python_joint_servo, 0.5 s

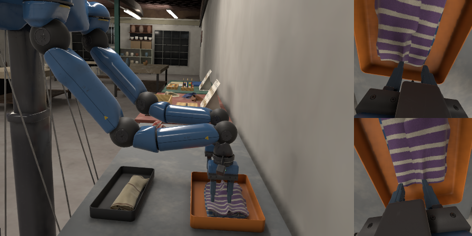R joints 0 32 67 0 -99 -90, 626 -213 866, 0 0 -100, 100 0 0, 44. L joints -22 41 51 0 -92 -69, 625 0 865, 0 0 -100, -100 0 0, 44. Torso joints 699. Base. Camera 510 -1145 1342, -4 97 -22, 100 5 4
right.servo_j([-0.006, 0.565, 1.164, -0.001, -1.725, -1.567])
right.gripper.move(0.044)
left.servo_j([-0.377, 0.717, 0.894, -0.001, -1.607, -1.197])
left.gripper.move(0.044)
torso.move(0.699)
base.move(0.000, 0.000, 0.000)

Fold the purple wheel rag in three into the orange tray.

right.servo_j([-0.006, 0.474, 1.448, -0.002, -1.878, -1.567])
left.servo_j([-0.403, 0.600, 1.233, -0.021, -1.792, -1.175])
